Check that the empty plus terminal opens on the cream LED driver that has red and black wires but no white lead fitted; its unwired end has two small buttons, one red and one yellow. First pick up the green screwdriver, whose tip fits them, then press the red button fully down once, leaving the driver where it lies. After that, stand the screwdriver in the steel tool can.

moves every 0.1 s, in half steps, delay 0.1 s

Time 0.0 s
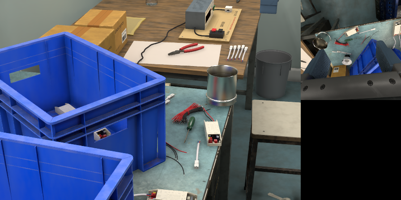C527 R573592550500600500472500404094

hold
R493504504500498500500
R483512511500494500500
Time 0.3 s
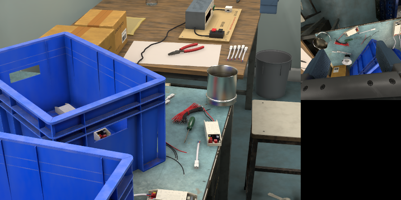C527 R573592550500600500472500404094

R471526518500484500500
R463538524500474500500
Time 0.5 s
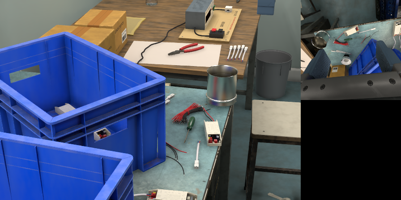C527 R570594551500600500475500403094

R457550530500466500500
R453560530500462500500
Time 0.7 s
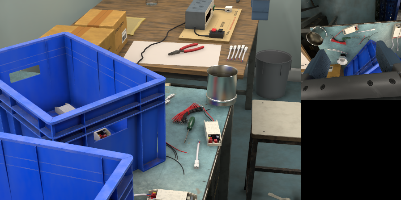C527 R566599554500600500486500401094

R453568530500462500500
R454572529500462500500
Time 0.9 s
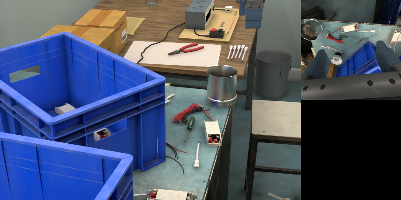C527 R561605557500600500500500400094

R456578531500462500500
R456582528501462502495
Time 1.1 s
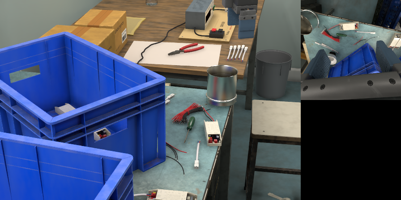C527 R556613561501600500514500401094

R456586528501462502500
R458588527500460500487
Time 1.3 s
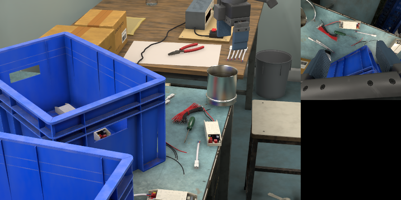C527 R552622564500600500528500404094

R461590527500460500500
R461590525500462500478
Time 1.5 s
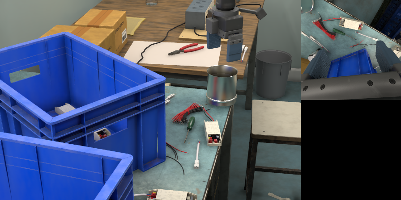C527 R547632567501600500542500409089

R461590525500462500500
R463590524501462502486
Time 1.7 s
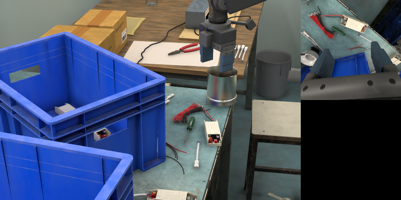C527 R543642569501600500554500416071

R466588522499462503500
R468584520500462500489
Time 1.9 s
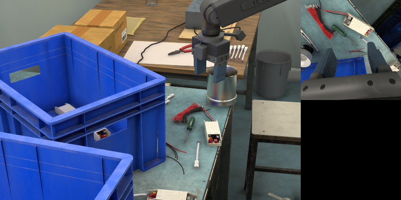C527 R539651572500600500566500425061

R470580519500462500500
R471578518500460500491
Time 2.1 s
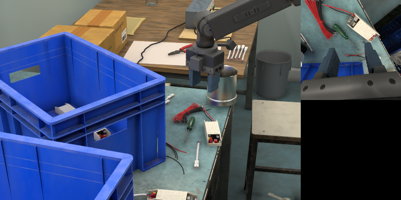C527 R536660574501600500576500435052

R474572519500462500500
R477566517501462502496
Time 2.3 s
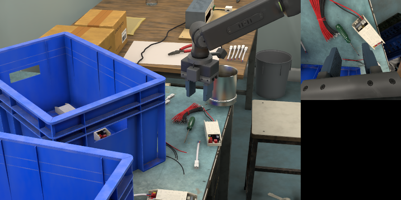C527 R533668576501600500585499447044

R480554513501464502500
R482544509500466500500
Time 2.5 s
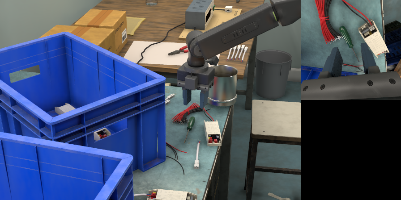C527 R531675578500600500591500459040

R487534509500474500500
R490526506498484501500
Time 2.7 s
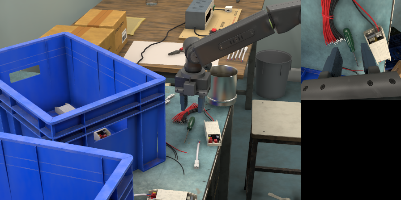C527 R529680579500600500595500470040

R493514504498492501500
R498506501500498500500
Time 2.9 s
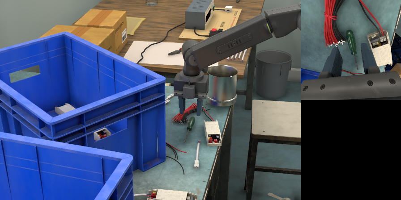C527 R528682579500600500597500475040

hold
hold
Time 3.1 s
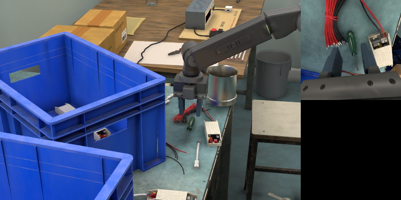C527 R528682579500600500597500475040

R500500500500500500490
R500502496497500502500
R498506489492500503500
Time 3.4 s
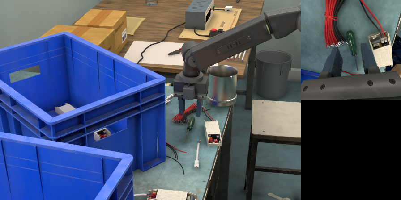C527 R528682579500600500597500475040

R499510487483500504500
R498514485475500506500
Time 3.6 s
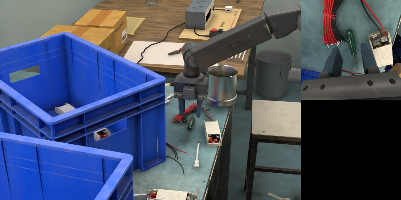C527 R528683578499600497597500475035

R499516487469500508500
R500516488469500508500
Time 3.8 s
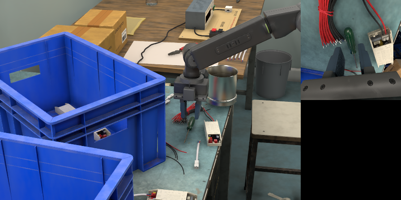C527 R527684577497599489597500475030

R501518494471500507500
R500520496477500505500
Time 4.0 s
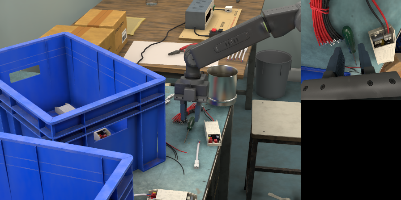C527 R527686576494597477597500475030

R499520498488500503500
R500520500
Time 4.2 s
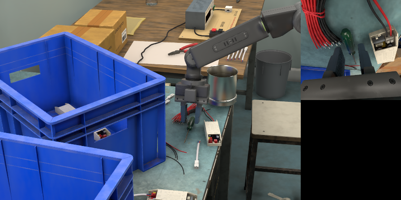C527 R527688575492595469597500475030

R500512500
hold
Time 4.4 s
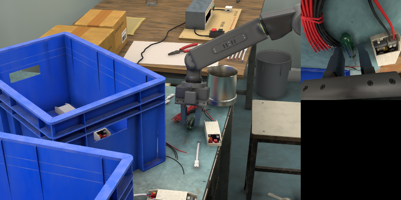C527 R527690575491594467597500475030

hold
R500502500500500500470
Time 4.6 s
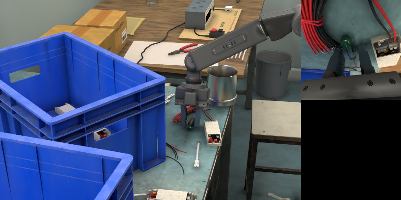C527 R527691575491594467597500475030

hold
hold
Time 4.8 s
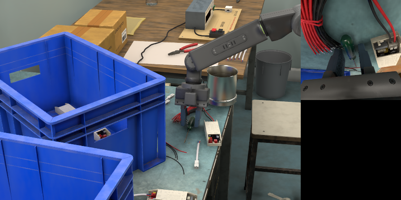C527 R527691575491594467597500475030

hold
hold
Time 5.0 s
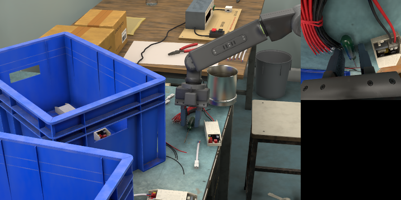C527 R527691575491594467597500475027

hold
hold
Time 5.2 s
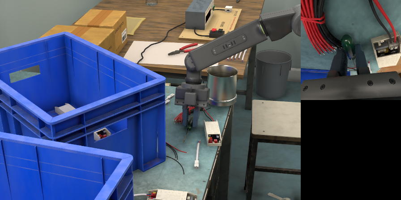C527 R527691575491594467597500475018

hold
hold
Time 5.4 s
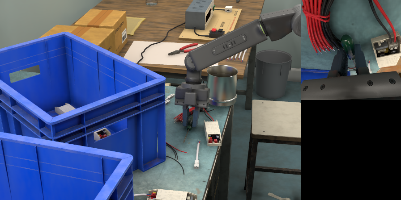C527 R527691575491594467597500475017

hold
R502488499503498501500
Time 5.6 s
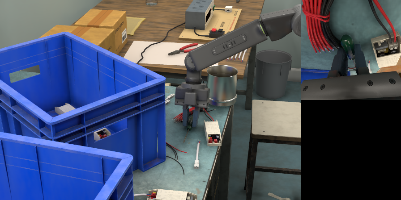C527 R527691575491594467597500475017

R500474500507496500500
R497458499517492504500
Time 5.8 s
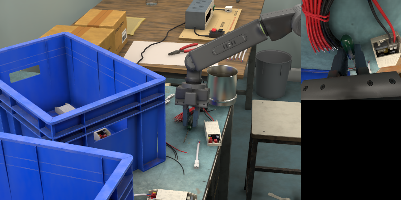C527 R528690575492594468597500476017

R498452501528490506500
R497450499535486506500
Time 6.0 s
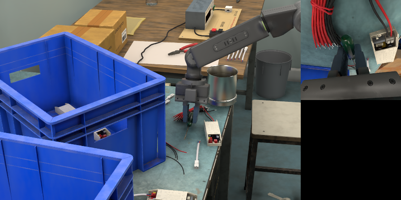C527 R527686575491596473598502478017

R499450498537486505500
R501452494538486507500
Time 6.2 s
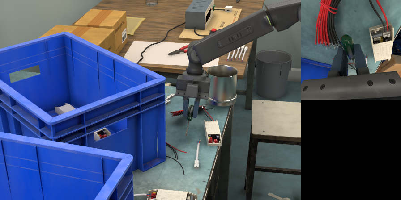C527 R527681575490598484598507484017

R503452493536486508500
R506456491535484506500
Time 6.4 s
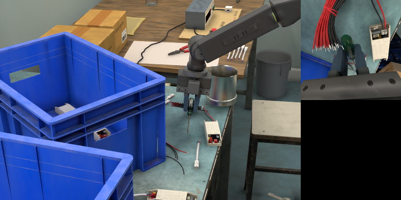C527 R527676575488599497599511490017

R508458490535484506500
R509460487537486505500
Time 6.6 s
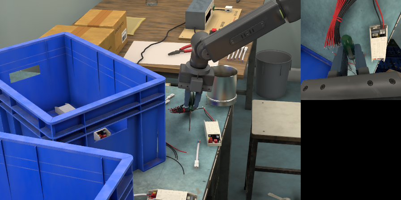C527 R528671574486599509599514497017

R509462485538486507500
R511466484536486508500
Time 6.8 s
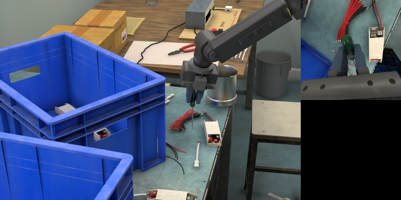C527 R529666573483596522599516505017

R513470483535486506500
R514472481537486505500
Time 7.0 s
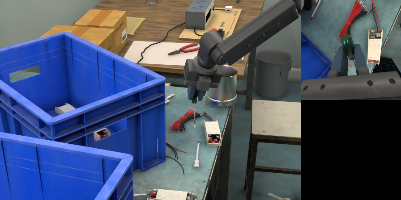C527 R530663571479592533598518512017

R516474480537484505500
R517478478535484506500
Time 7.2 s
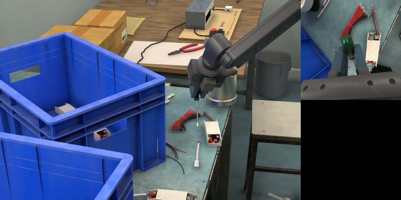C527 R531660569475586544596518520017

R515480476536486508500
R515486476536486508500
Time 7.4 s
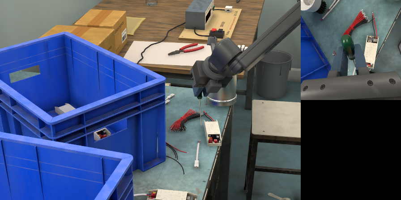C527 R533657566470579553595517528017

R515490476537486505500
R517494475537486505500
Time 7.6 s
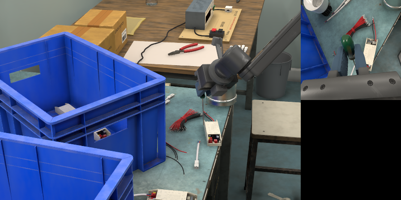C527 R535656564465571562593515535017

R516498473535486506500
R515502471535484506500
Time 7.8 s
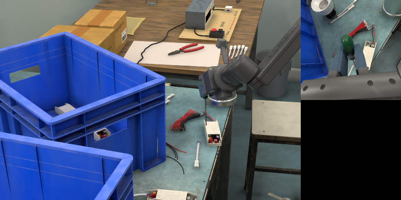C527 R537655561461561569590511541017

R515506471535484506500
R514514474533486507500
